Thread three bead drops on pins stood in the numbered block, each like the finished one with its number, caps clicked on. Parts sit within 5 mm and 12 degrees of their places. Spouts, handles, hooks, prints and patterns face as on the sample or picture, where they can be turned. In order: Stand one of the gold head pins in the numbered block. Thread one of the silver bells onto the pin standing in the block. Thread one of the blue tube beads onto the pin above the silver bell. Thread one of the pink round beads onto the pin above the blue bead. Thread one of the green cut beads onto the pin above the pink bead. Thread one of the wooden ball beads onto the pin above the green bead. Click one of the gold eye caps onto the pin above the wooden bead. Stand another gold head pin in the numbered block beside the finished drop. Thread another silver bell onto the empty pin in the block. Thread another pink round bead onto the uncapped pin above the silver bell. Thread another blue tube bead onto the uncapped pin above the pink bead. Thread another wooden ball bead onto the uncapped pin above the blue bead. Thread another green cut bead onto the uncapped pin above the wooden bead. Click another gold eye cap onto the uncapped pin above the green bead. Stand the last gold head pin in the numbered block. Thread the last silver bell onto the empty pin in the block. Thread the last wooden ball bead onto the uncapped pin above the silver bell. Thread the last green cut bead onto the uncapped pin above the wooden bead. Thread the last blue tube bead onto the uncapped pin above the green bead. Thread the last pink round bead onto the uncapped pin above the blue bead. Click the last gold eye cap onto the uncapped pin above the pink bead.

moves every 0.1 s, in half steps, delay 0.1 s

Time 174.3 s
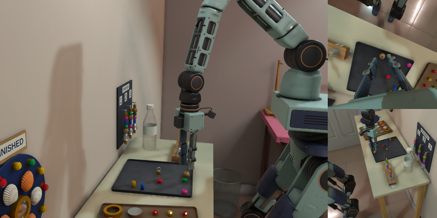C514 R517610506500600500548500412034e546458518

hold
hold
hold
R500518500
R498534499
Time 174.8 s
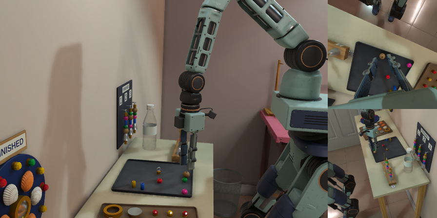C514 R517611506500600500548500412034e545459517

R497538501
R500532500
R502518501
R500506500
hold
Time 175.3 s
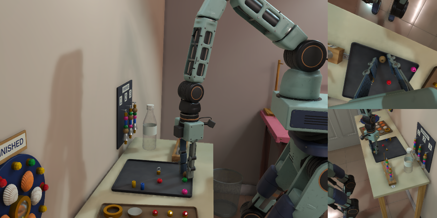C514 R517618506500600500548500412034e541464516

R500500500500500500466
hold
hold
hold
hold
hold
